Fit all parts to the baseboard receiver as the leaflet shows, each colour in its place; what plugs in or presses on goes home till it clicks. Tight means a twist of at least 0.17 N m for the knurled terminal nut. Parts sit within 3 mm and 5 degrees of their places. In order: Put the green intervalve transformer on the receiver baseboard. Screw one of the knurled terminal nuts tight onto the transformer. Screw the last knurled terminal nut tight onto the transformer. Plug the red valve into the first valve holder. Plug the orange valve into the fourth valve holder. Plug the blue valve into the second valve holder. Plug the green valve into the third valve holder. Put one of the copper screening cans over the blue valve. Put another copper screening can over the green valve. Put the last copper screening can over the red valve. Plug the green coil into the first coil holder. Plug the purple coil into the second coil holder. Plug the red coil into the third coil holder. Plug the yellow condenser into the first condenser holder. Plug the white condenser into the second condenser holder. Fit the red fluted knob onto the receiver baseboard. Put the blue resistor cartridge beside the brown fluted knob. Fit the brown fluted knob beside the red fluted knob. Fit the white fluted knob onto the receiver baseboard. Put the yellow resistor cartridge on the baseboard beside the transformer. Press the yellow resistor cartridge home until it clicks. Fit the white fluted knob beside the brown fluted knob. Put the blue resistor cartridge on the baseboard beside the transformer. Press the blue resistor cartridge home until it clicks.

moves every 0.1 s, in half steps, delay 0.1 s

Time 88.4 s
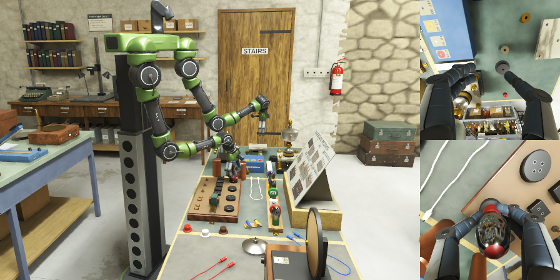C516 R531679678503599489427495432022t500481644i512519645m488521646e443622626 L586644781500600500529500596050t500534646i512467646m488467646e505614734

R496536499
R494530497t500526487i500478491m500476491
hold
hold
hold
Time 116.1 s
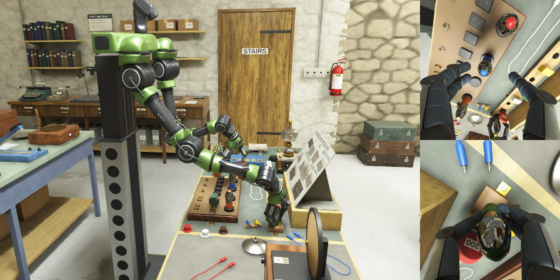C516 R572687570500600500416500446022t500481643i512521646m488520646e476607581 L530652657496600498596505528068t500544645i512458646m488458647e446624697

R493446507 L542488662503456497500
R480424520 L542506665504454496500
R462406538499500501500 L543522664504456496500
R438402565499500504500 L540546655504460496500
R418412588 L537564641504464496500
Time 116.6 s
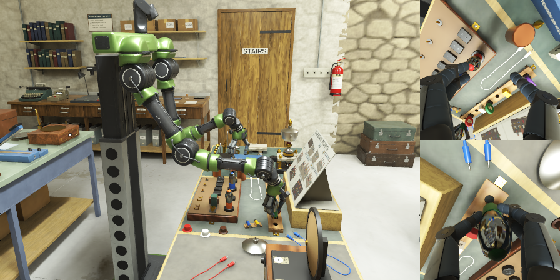C516 R569675572500600500416500446022t500482643i512521646m488520646e470611583 L539650690498600498584502554071t500545645i512457646m488456647e447624701

R402432605499500504500 L526574605503474497500
R395452615499500504500 L516572566
R390470619499500504500 L507552532
R389486618499500504500
R389502618499500504500
